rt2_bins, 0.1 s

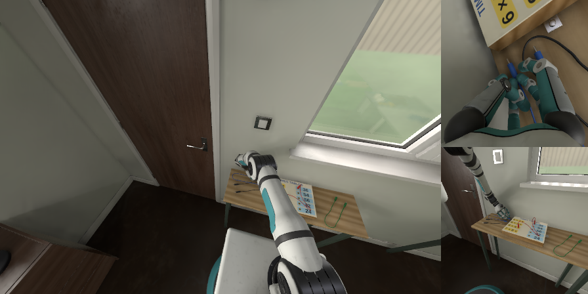R 663 66 19, 9 -64 -77, -6 76 -64, 18, tips 0 28 100, 23 -8 147, 8 7 144, -9 8 145, -19 -9 146. Base. Camera 16 209 1016, 65 17 -74, 25 -97 0

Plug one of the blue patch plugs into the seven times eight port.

0 128 128 128 128 128 128 250 128 128 128 128 128 128 128 128 128 128 128 128 128 130 128 128 128 128
